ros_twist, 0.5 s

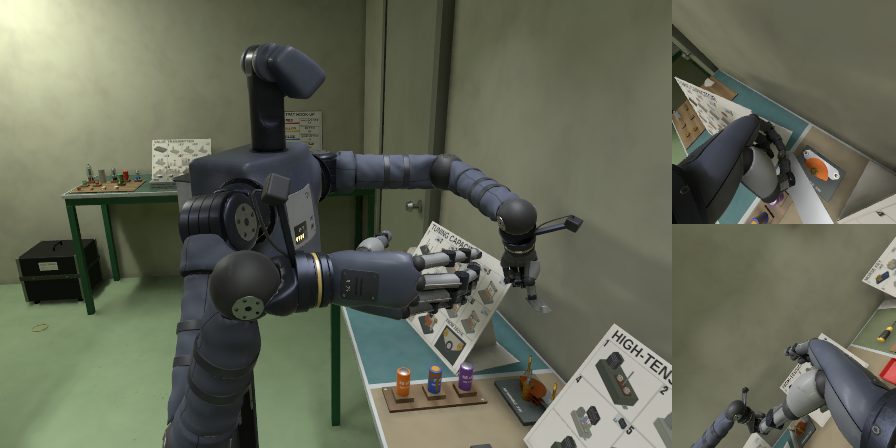R 422 -315 510, 32 95 -4, 95 -32 -1, 96, tips 15 -12 123, 21 106 124, 4 106 125, -13 107 122, -28 104 102. L 601 145 241, 21 -20 -96, -2 -98 20, 4, tips 17 -33 106, 18 -59 109, 6 -44 67, -10 -41 59, -22 -41 54. Base. Camera 489 -833 711, -32 89 -32, 94 33 0

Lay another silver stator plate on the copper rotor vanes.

right_twist: {linear: {x: 0.000, y: 0.000, z: 0.000}, angular: {x: 0.00, y: 0.00, z: 0.00}}
right_gripper: {position: 0.096}
right_thumb: {thumb_x: 0.000, thumb_y: 0.000, thumb_z: 0.000}
right_index: {index_x: 0.000, index_y: 0.000, index_z: 0.000}
right_middle: {middle_x: 0.000, middle_y: 0.000, middle_z: 0.000}
right_ring: {ring_x: 0.000, ring_y: 0.000, ring_z: 0.000}
right_little: {little_x: 0.000, little_y: 0.000, little_z: 0.000}
left_twist: {linear: {x: 0.024, y: 0.048, z: -0.189}, angular: {x: 0.30, y: 0.22, z: 0.47}}
left_gripper: {position: 0.000}
left_thumb: {thumb_x: 0.000, thumb_y: 0.000, thumb_z: 0.000}
left_index: {index_x: 0.000, index_y: 0.000, index_z: 0.000}
left_middle: {middle_x: 0.000, middle_y: 0.000, middle_z: 0.000}
left_ring: {ring_x: 0.000, ring_y: 0.000, ring_z: 0.000}
left_little: {little_x: 0.000, little_y: 0.000, little_z: 0.000}
cmd_vel: {linear: {x: 0.000, y: 0.000}, angular: {z: 0.000}}
